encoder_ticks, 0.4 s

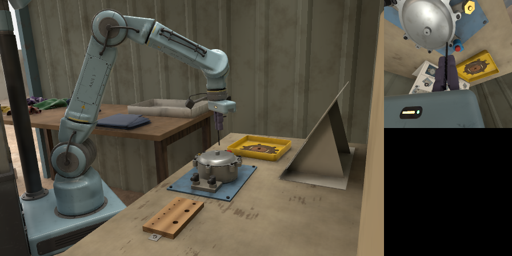R joints 31 17 6 102 -21 70 -37, 481 -200 164, 4 -1 -100, 10 99 0, 3. Torso joints 389. Base. Camera -103 -985 405, 51 83 -24, 85 -53 -4
2395,2243,2119,3203,1812,2841,1625,3,389,0,0,2048

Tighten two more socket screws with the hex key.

2532,2131,2163,3366,1923,2756,1149,0,389,0,0,2048
